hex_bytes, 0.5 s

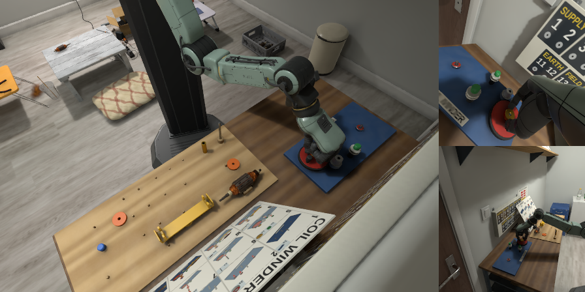R 256 614 363, 0 100 0, 71 0 -70, 10, tips 14 36 148, 23 76 150, 8 54 84, -13 50 74. Base. Camera 673, -4 84 54, 100 5 0

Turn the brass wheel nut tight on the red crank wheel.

800800800800800800D977DF75881E7E68AD81F800800800800800800800800800
